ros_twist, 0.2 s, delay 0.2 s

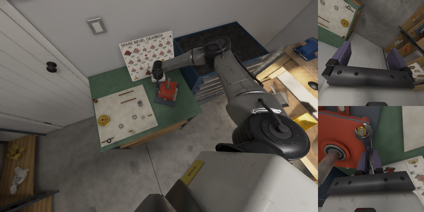R 534 -364 927, 0 0 -100, 63 78 0, 13. L 487 395 1433, 0 0 -100, 0 100 0, 94. Base. Head -45 68. Camera 200 -40 1627, 26 -26 -93, -71 -71 0

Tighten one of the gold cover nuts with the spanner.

right_twist: {linear: {x: 0.001, y: 0.017, z: 0.123}, angular: {x: -0.04, y: 0.02, z: 0.21}}
right_gripper: {position: 0.008}
left_twist: {linear: {x: 0.000, y: 0.000, z: 0.000}, angular: {x: 0.00, y: 0.00, z: 0.00}}
left_gripper: {position: 0.094}
cmd_vel: {linear: {x: 0.000, y: 0.000}, angular: {z: 0.00}}
head: {pan: 0.00, tilt: 0.00}
